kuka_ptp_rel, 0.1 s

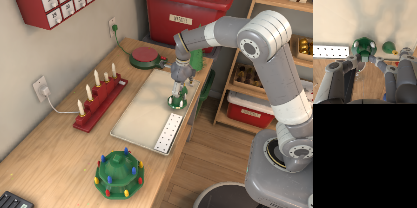R joints -11 30 -43 106 7 61 30, 538 -213 109, 0 -3 -100, 1 -100 3, 18, tips 0 -22 175, 30 108 170, 0 19 178, -30 112 167. Torso joints 743. Camera 322 626 896, 26 -65 -72, -92 -40 3

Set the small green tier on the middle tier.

PTP_REL {A1 -2.84, A2 -1.40, A3 -0.57, A4 0.31, A5 -1.48, A6 0.97, A7 2.58}
GRIP(3.1)
SET_ring({ring_x 0.0, ring_y -2.3, ring_z 1.7})
